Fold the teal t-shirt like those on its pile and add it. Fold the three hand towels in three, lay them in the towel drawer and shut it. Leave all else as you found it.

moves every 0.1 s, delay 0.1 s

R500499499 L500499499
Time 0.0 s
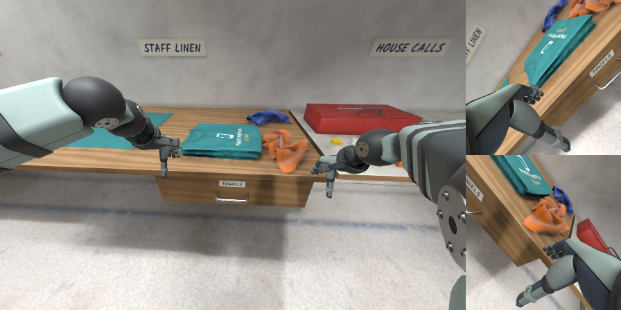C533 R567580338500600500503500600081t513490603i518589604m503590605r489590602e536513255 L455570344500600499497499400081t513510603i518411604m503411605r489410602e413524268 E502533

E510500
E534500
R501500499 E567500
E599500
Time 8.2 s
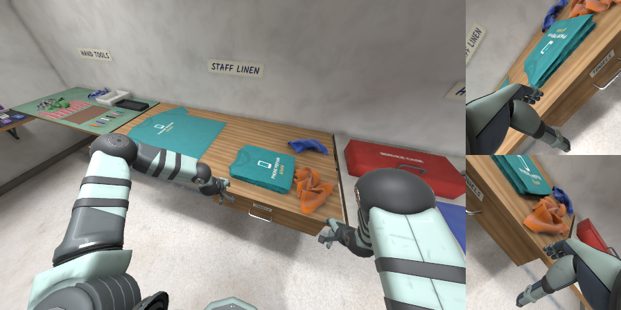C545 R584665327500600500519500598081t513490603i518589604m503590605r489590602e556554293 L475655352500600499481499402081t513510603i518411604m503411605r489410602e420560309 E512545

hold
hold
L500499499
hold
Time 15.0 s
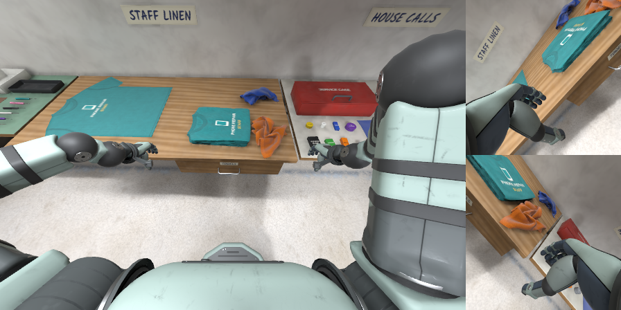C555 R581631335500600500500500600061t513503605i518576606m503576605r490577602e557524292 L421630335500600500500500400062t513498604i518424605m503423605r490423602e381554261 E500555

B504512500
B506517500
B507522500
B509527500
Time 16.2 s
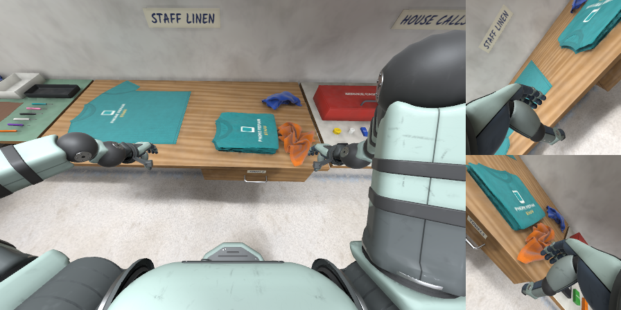C555 R581631335500600500500500600061t513503605i518576606m503576605r490577602e559524291 L421630335500600500500500400062t513498604i518424605m503423605r490423602e383554260 E500555

B520561500
B520563500
B521564500
B522565499
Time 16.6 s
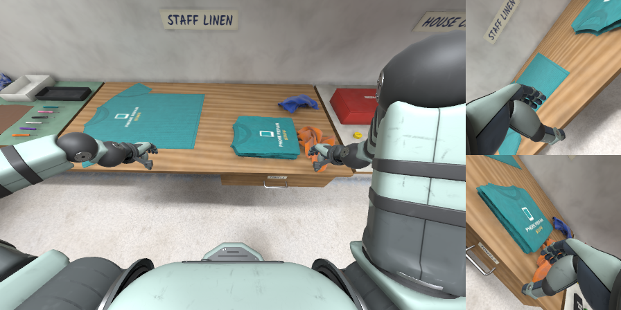C555 R581631335500600500500500600061t513503605i518576606m503576605r490577602e561524291 L421630335500600500500500400062t513498604i518424605m503423605r490423602e384554260 E500555

B522567499
B523569499
B523569500
B523568500
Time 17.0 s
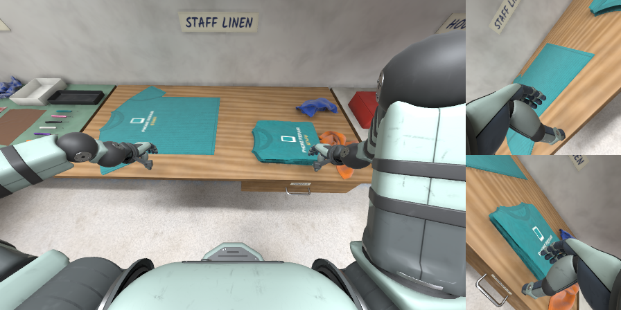C555 R581631335500600500500500600061t513503605i518576606m503576605r490577602e561524291 L421630335500600500500500400062t513498604i518424605m503423605r490423602e384554260 E500555

B522568500
B522567499
B522566499
B521565499
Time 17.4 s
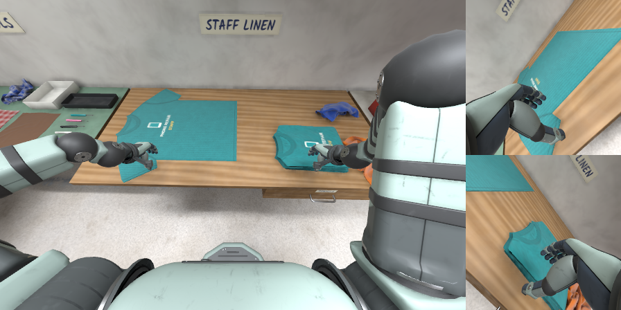C555 R581631335500600500500500600061t513503605i518576606m503576605r490577602e557524292 L421630335500600500500500400062t513498604i518424605m503423605r490423602e381554261 E500555

B520563500
B520561500
B520558500
B518555499
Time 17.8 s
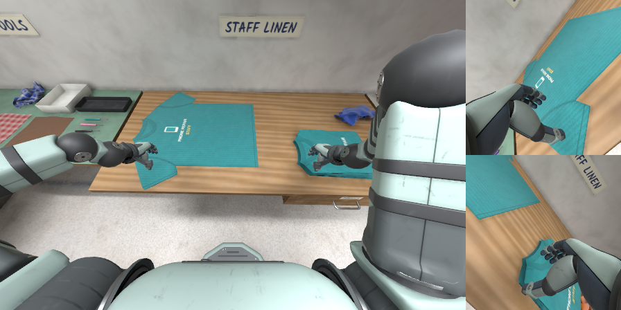C555 R581631335500600500500500600061t513503605i518576606m503576605r490577602e561524291 L421630335500600500500500400062t513498604i518424605m503423605r490423602e384554260 E500555

B517552499
B516549500
B515545500
B514541500
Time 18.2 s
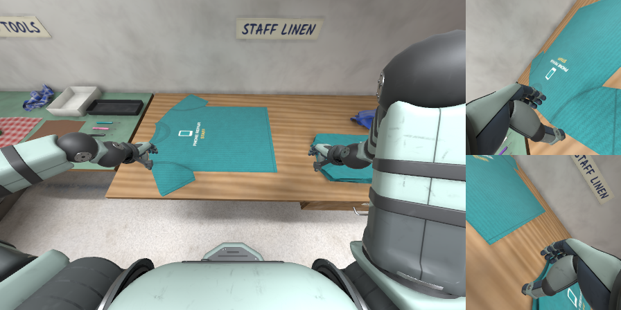C555 R581631335500600500500500600061t513503605i518576606m503576605r490577602e558524292 L422630335500600500500500400062t513498604i518424605m503423605r490423602e381554261 E500555

B512537499
B511532500
B509527500
B508523500
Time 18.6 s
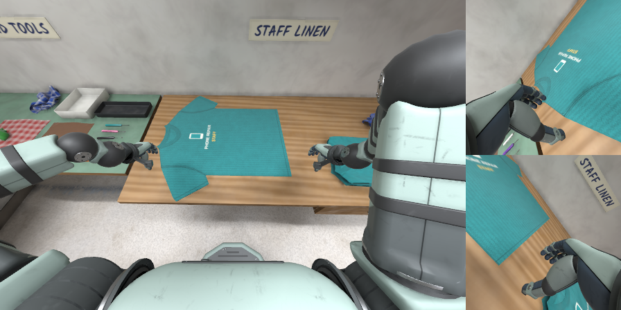C555 R582631335501600500500500600061t513503605i518576606m503576605r490577602e560524291 L422631335500600500500500400062t513498604i518424605m503423605r490423602e383554260 E500555

B506518499
B504513500
B502508500
hold
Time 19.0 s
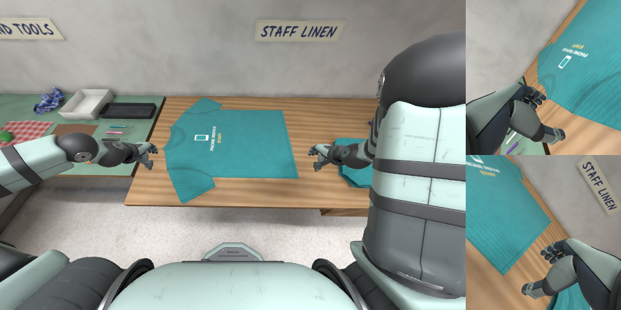C555 R582631335500600500500500600061t513503605i518576606m503576605r490577602e559524291 L422631335500600500500500400062t513498604i518424605m503423605r490423602e382554261 E500555

hold
hold
hold
hold
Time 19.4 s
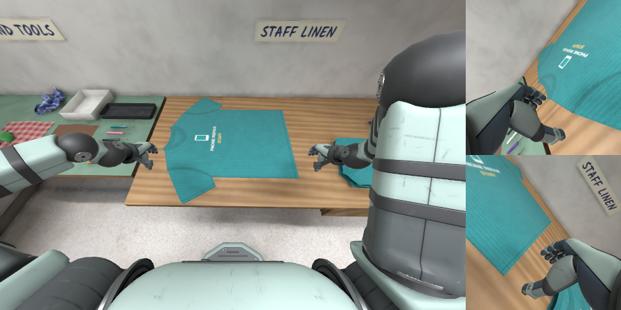C555 R581631335500600500500500600061t513503605i518576606m503576605r490577602e557524292 L421630335500600500500500400062t513498604i518424605m503423605r490423602e380554261 E500555

hold
hold
hold
hold
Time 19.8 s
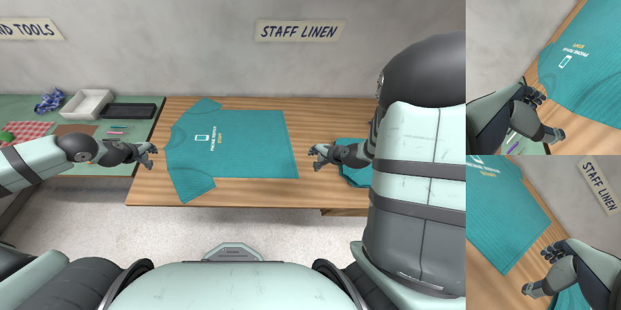C555 R581631335500600500500500600061t513503605i518576606m503576605r490577602e557524292 L421631335500600500500500400062t513498604i518424605m503423605r490423602e381554261 E500555

Re490506505
R501500499e476515512
Re468523516
Re468528516
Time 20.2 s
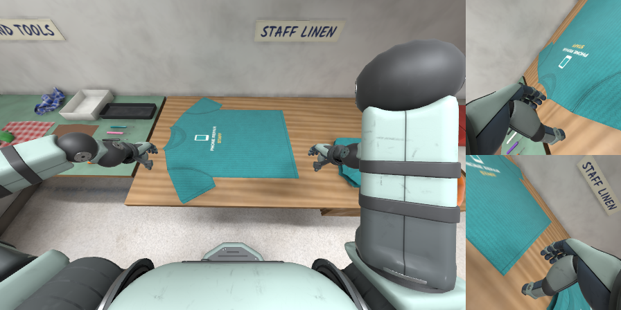C555 R581631335500600500500500600061t513503605i518576606m503576605r490577602e552526294 L421630335500600500500500400062t513498604i518424605m503423605r490423602e381554261 E500555

R501500499e471529514
Re474532513
Re477533511
R502499499e480535510
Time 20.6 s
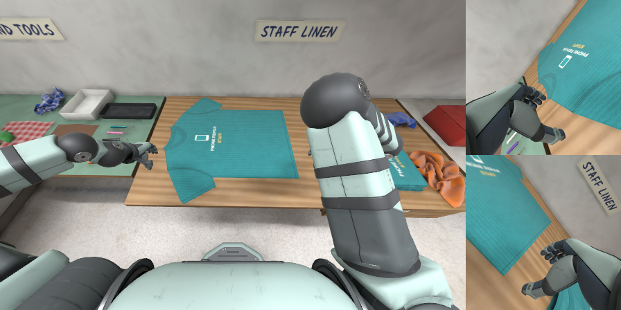C555 R581631335500600500500500600061t513503605i518576606m503576605r490577602e538542301 L421630335500600500500500400062t513498604i518424605m503423605r490423602e381554261 E500555

Re483536509
Re487529506
hold
hold
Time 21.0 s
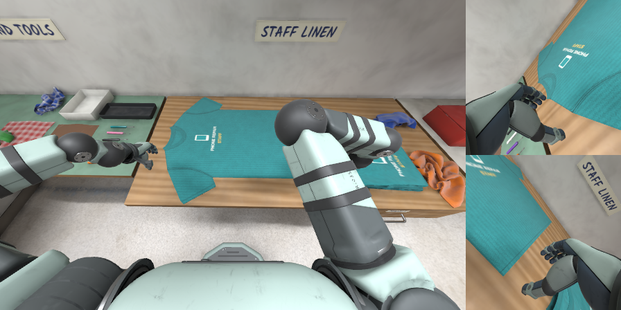C555 R581631335500600500499500600061t513503605i518576606m503576605r490577602e533552303 L421631335500600500500500400062t513498604i518424605m503423605r490423602e381554261 E500555

hold
R501500498
hold
R499506505 L501505506
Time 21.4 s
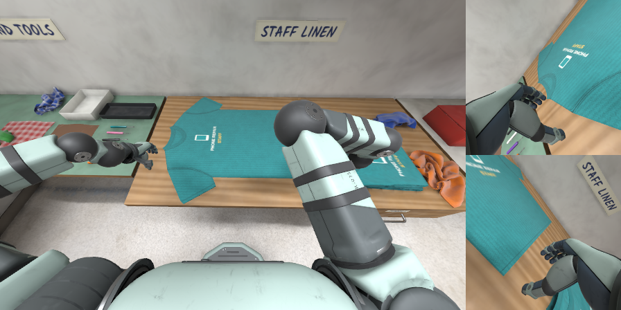C555 R581631335500600500499500600061t513503605i518576606m503576605r490577602e533553304 L421630335500600500500500400062t513498604i518424605m503423605r490423602e381554261 E500555

R497514514500501500500e498501500 L503513515
R495520520e500496499 L505519522
R494521522e503496500 L505521524500501500500
R494521522e505498501 L505521524
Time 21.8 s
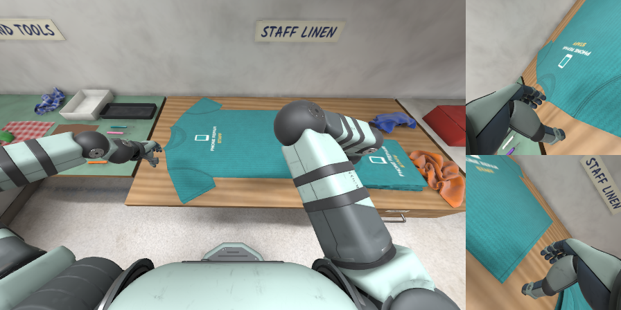C555 R579637341500600500500500600061t513503605i518576606m503576605r490577602e533553304 L422637342500600500500500400062t513498604i518424605m503423605r490423602e384553268 E500555

R494520521e508499502 L504519523
R494520520500501500500e511500503 L504519522
R495520520e514501504 L504519523
R494520521e516503505 L505520524
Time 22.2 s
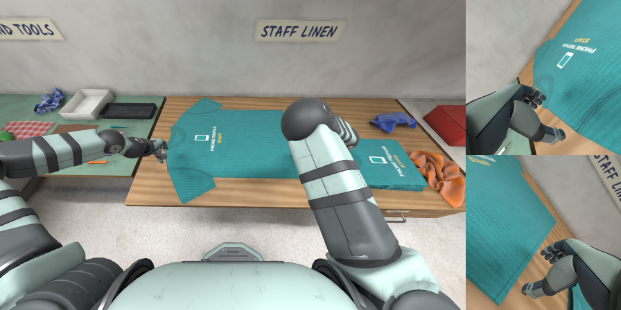C555 R576646351500600500501500600061t513503605i518576606m503576605r490577602e536552304 L424646352500600500499500400062t513498604i518424605m503423605r490423602e390555278 E500555

R494521521e518505505 L505521523500501500500
R495521518501501500500e518507505 L504520519
R497520512e514511505 L503519513
R499518507 L502518508501500500500
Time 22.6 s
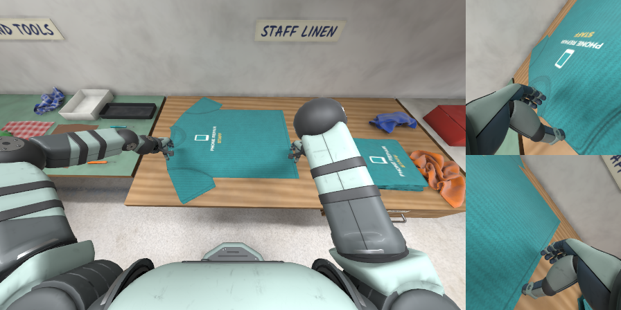C555 R574655359500600500502500600061t513503605i518576606m503576605r490577602e543553306 L425655361500600499499499400062t513498604i518424605m503423605r490423602e397561287 E500555

R499519505 L501519506
R499516505 L500516505
R500511502 L500511502
R501508499 L501507499
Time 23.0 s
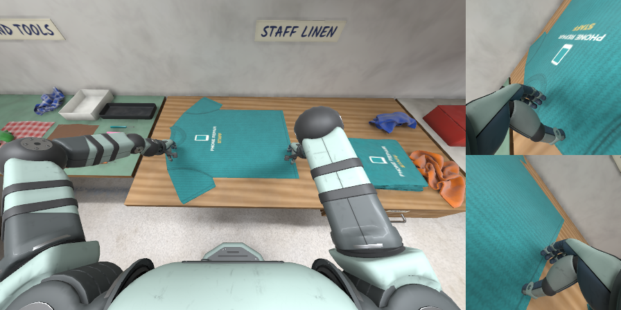C555 R573663362500600500502500600061t513503605i518576606m503576605r490577602e546560308 L425663364500600500498500400062t513498604i518424605m503423605r490423602e401567292 E500555

R500507498 L501506498
R500505498 L500504498
hold
hold
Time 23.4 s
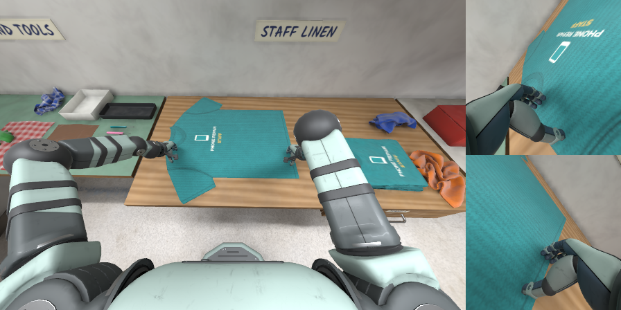C555 R573666362500600500502500600061t513503605i518576606m503576605r490577602e546562308 L426666364500600500499500400062t513498604i518424605m503423605r490423602e402568293 E500555

L501499499
R501501499 L501501499
R501503499 L501503499
R501505499 L500504500
R500505499 L500504500
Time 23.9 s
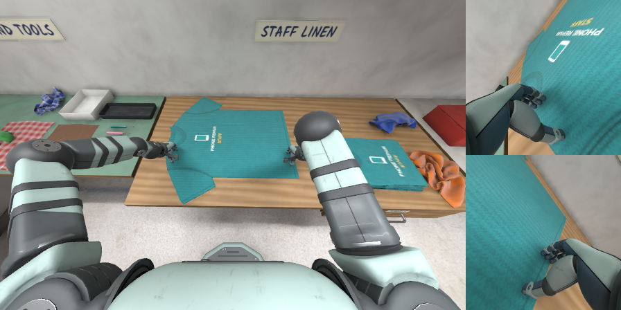C555 R573667362500600500502500600061t513503605i518576606m503576605r490577602e547563308 L426667364500600500499500400062t513498604i518424605m503423605r490423602e402569293 E500555

R500503499
L501500498
hold
hold
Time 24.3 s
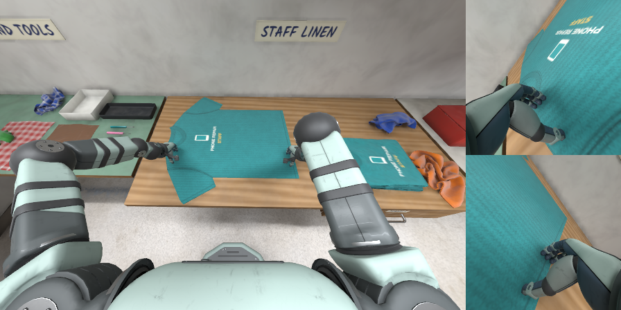C555 R573668362500600501502499600061t512503605i518576606m503576605r490577602e547564308 L426668364500600500499500400062t513498604i518424605m503423605r490423602e402569293 E500555

Ri500501499
hold
R500501499t500499499 L501500499
R500503499 L501502499
R500504499 L501502499
Ri500500501m500501501
hold
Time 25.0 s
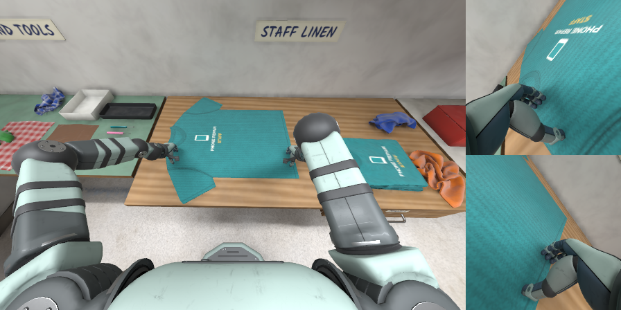C555 R573668363500600501502499600062t512501604i518577605m503576605r490577602e547564309 L426669365500600500499500400062t513498604i518424605m503423605r490423602e403570294 E500555

Rt501500501
Rm500502501
Rt501501501
L501500500
L501500501
hold
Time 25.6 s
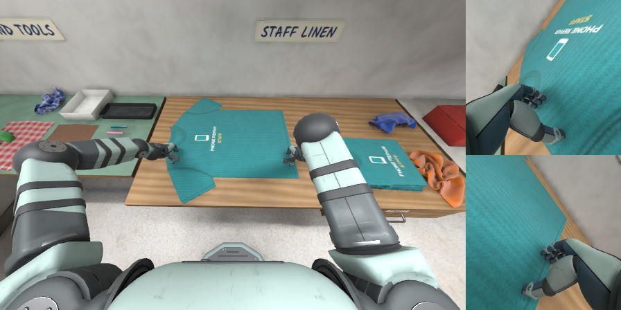C555 R573668363500600501502499600062t512502605i518576606m503576605r490577602e547564309 L426669365500600500499500400062t513498604i518424605m503423605r490423602e403570294 E500555

Ri500500499
Ri500501499m500501500r500499500
Rt501505500i500499500m500498500r500496500
Rt501507500i500497501m500497500r500494500
R501505498t500506500 L501501499
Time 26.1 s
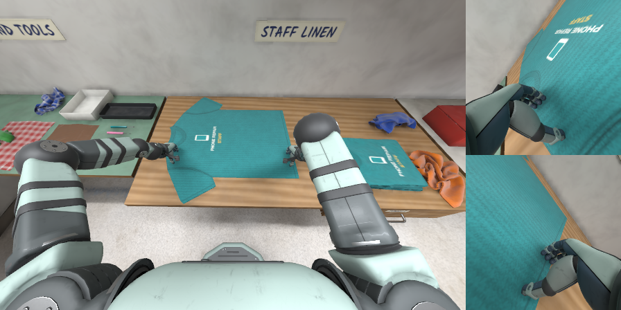C555 R573668363500600501502499600060t513503605i517576605m503575605r490573602e547564309 L426669365500600500499500400062t513498604i518424605m503423605r490423602e403570294 E500555

R501506498t500503500i500498500r500497500 L501502499
Rr500498500 L501502499
Ri500499500r500498500
Rt500501500
hold
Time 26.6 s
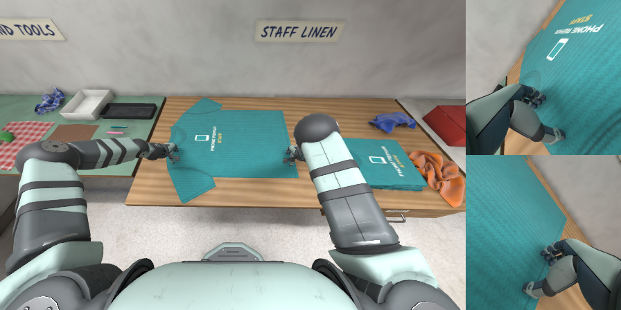C555 R573668363500600501502499600058t513504604i517575606m503574605r490569602e547565309 L426669365500600500499500400062t513498604i518424605m503424605r490423602e403571295 E500555

Lt500499500
R500504497
R500502497t500503500i500499500m500498500 Lt500497500i500501500m500502500r500502500
R501502498t500504500i500498500m500497500 Lt500495500i500502500r500505500
Rr500499500 Lt501486500i500507500m500504500r500506500
Ri500498500 Lt501478499i500511500m500506500r500505500
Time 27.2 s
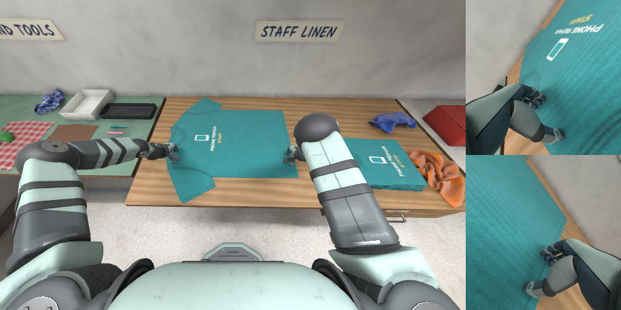C555 R573668363500600501502499600056t513506604i517574605m503573605r490569602e547564309 L426669365500600500499500400059t512497604i518425605m503425605r490426602e403571294 E500555

Rt500504500i500497500m500497500r500498500 Lt501476497i500513499m500508499r500504500
Rt500509500i500494500m500495500 Li500511499m500508499r500506500
Rt501516499i500491500m500494500 L500502499t500492498i500508499m500507500r500507500
Rt502525496i500485499m500491499r500498500 Lt500502501i500503500m500503501r500504500
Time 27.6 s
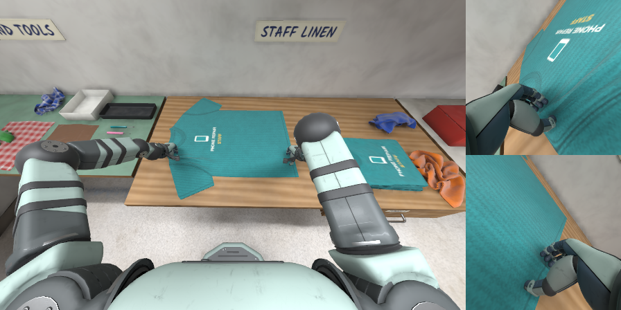C555 R573668363500600501502499600048t513510604i518571605m503570605r490567602e547564309 L426669365500600500499500400025t514473602i518437605m503434604r490433602e403571294 E500555

Ri500486498m500491499r500496500 Lt499511502i500497500m500498501r500499500
Rt500510498m500492500r500493500 Lt499516503i500493501m500496501r500495500
Rt499500500i500495499m500494500r500491500 Lt499515502i500492501m500495501
Rt499495502i500498501r500492500 Lt500513501i500493501
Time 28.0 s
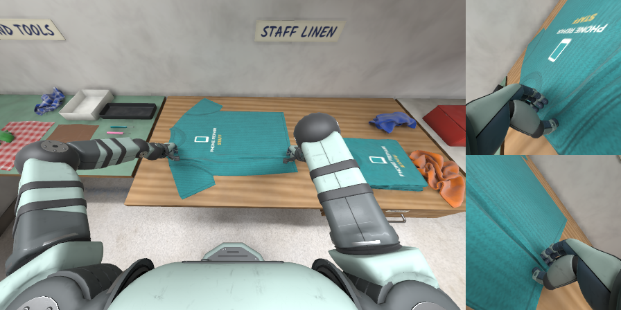C555 R573668363500600501502499600016t514530601i518558604m503559604r490560602e547564309 L426669365500600500499500400039t513484605i518433606m503433605r490432602e403570294 E500555

Rt499494502m500498501r500494500 Lt500511500i500496500m500497500
Rt499495502i500500501r500496500 Lt500509500i500497500
Rm500499501 Lt500501500i500499500m500501500r500502500
Rt500495501i500502500m500501500r500502500 Lt500499500m500501500r500503500
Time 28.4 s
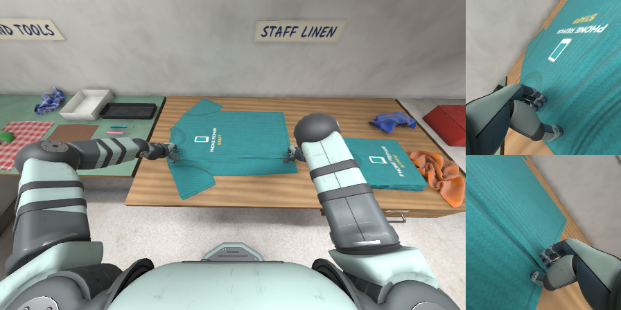C555 R573668363500600501502499600020t513525603i518558605m503557605r490554602e547564309 L426669365500600500499500400051t512493605i518430606m503430605r490431602e403571294 E500555

Rt500491501i500506500m500506500r500508500 Lt501489499i500505499m500503499r500504500
Rt500488501i500508500m500509500r500512500 Lt501478497i500511499m500506499
Rt500489501i500508501m500509501 Lt502468492i500517497m500509498r500503500
R500502499t500490501i500506501m500507501 Lt502476494i500514498m500509499r500505500
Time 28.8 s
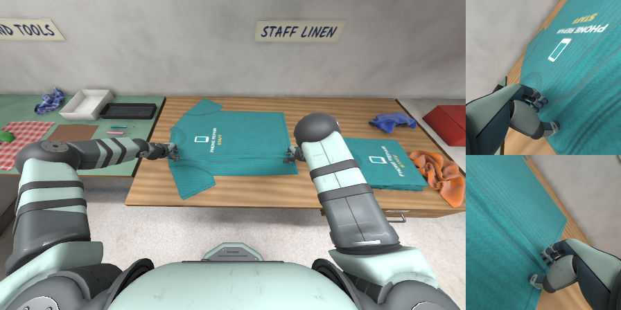C555 R573668363500600501502499600033t513518604i518563605m503563605r490563602e547564309 L426669365500600500499500400031t513480603i517437605m503434604r490435602e403571295 E500555

Rt500492500i500504500 Lt501491498i500508499m500508500r500508500
Ri500503500m500503500 Lt499504502i500503500r500509500
Rt500501500i500499500m500499500r500498500 Lt499507503r500507500
Rt500505500m500499500r500496500 Lt499508503i500498501m500500501r500502500
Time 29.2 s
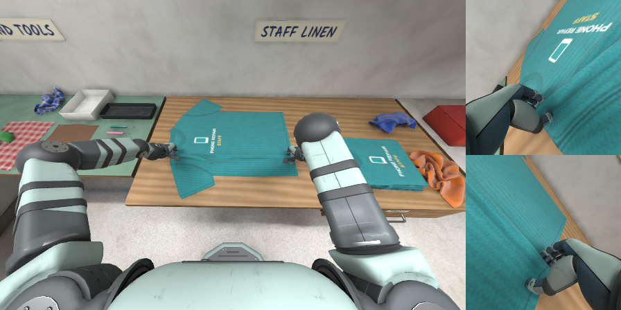C555 R573668363500600501502499600044t513511604i518567605m503567605r490566602e547564309 L426669365500600500499500400009t514466600i518447604m503444604r490444602e403571294 E500555

Rt501515498i500493499m500496500r500495500 Lt499512503i500493501m500495501r500495500
Rt502525495i500487498m500494499 Lt499515502i500490501m500493501r500491500
Rt502526493i500485497m500492499r500497500 Lt499514502i500490501m500493501
Rt501514496i500490498r500496500 Lt500512501i500492501m500494501
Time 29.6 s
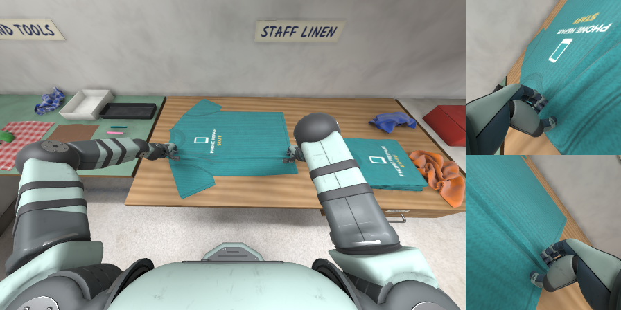C555 R573668363500600501502499600019t514529602i518559604m503562604r490561602e547564309 L426669365500600500499500400026t513478603i517440605m503439605r490439602e403571294 E500555

Rt500501500i500495499m500496500r500494500 Lt500509501
Rt499495503i500498501r500494500 Lt500507501
Rt499494503i500499501m500499501 Lt500500501i500500501m500501500r500502500
Rt499493502i500501501m500501501r499500500 Lt501495500i500502500m500501500r500504500
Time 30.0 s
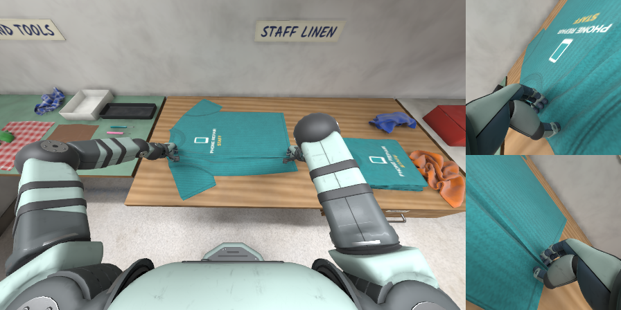C555 R573668363500600501502499600011t514532602i518554604m503557604r490555602e547564309 L426669365500600500499500400039t512487605i517435605m503435605r490436602e403571294 E500555

Rt499490502i500504501m500503501r500504500 Lt501484497i500508498m500504499r500504500
Rt499488502i500506501m500504501r500507500 Lt502474493i500514497m500507498r500503500
Rt499490502i500507501m500504501 Lt502476492i500513497m500508498r500503500
Rt500491501i500506501m500504501 Lt501489497i500507499r500504500
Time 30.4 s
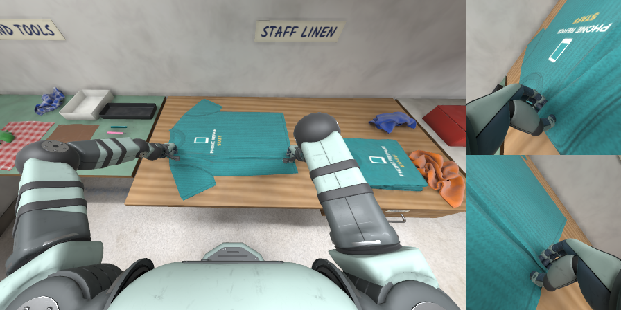C555 R573668363500600501502499600023t513523604i518557605m503559605r490559602e547564309 L426669365500600500499500400013t514468601i517445604m503441604r490441602e403571294 E500555

Rt500493500i500506500 Lt500501502i500502501m500503501r500505500
R501502498t500494500 Lt499506503i500500501m500501501r500504500
Rt500500501i500499500m500499500r500498500 Lt499506503r500504500
Rt500505500m500499500r500495500 Lt499507502i500498500m500499500r500501500
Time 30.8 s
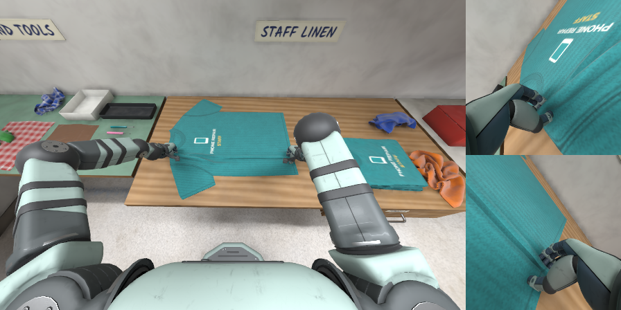C555 R573668363500600501502499600033t512516604i518562605m503561605r490561602e547564309 L426669365500600500499500400007t514466601i517448604m504445604r490446602e403571294 E500555

Rt501515497i500492499m500496499r500495500 Lt499509502i500495501m500498501r500497500
Rt502525493i500487497m500493498r500496500 Lt499511502i500494501m500497501r500494500
Rt502522493i500488497r500497500 Lt500510502i500494501
Rt501509497i500493498r500496500 Lt500509502i500495501m500497501
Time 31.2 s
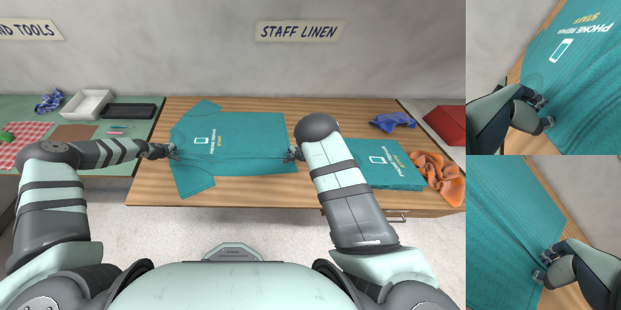C555 R573668362500600501502499600009t514533601i518553604m503556604r490556602e547564309 L426669365500600500499500400018t512475603i517445604m503443604r490443602e403571294 E500555

Rt500500501i500497500m500498501r500496500 Lt500508501i500496501
Rt500498501m500499501 Lt500501501i500501501m500502501r500502500
Rr500497500 Lt501493499i500502500m500501500r500505500
Rt499498501i500498500m500499500r500497500 Lt501485497i500506499m500503499
